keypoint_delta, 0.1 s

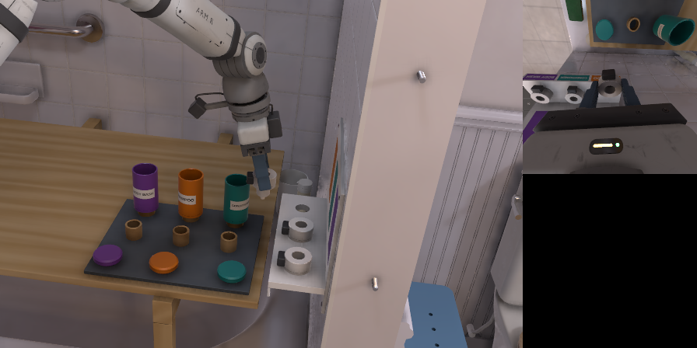R 39 502 856, 24 97 1, -2 0 100, 41. Base. Camera 735, 4 50 86, 100 -7 0

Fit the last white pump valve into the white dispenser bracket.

R544485492497500503507501483 B500500500
